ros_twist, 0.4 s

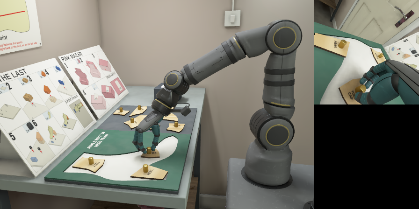R 414 85 850, 0 0 -100, 79 61 -1, 17, tips 13 24 105, 20 54 105, 5 54 105. Base. Camera 179 843 1244, 25 -92 -31, -97 -25 -3

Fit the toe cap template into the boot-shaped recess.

twist: {linear: {x: -0.001, y: 0.002, z: -0.001}, angular: {x: 0.00, y: 0.00, z: 0.00}}
gripper: {position: 0.003}
thumb: {thumb_x: 0.000, thumb_y: 0.012, thumb_z: 0.000}
index: {index_x: 0.000, index_y: -0.015, index_z: 0.000}
middle: {middle_x: 0.000, middle_y: -0.014, middle_z: 0.000}
cmd_vel: {linear: {x: 0.000, y: 0.000}, angular: {z: 0.000}}
